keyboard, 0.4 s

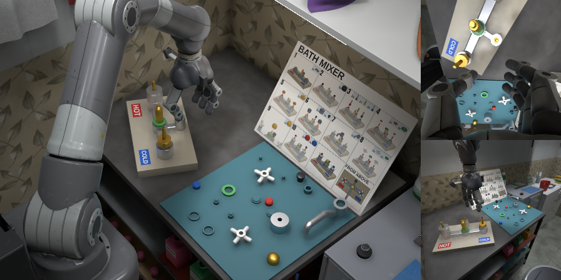R -51 1179 1310, 0 100 2, 78 -1 62, 57, tips 0 -41 175, 30 39 178, 0 40 178, -30 39 178. Base. Camera 1343, 0 71 71, 100 0 0

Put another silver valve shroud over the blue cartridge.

> d70 f20 s90 e2 x1
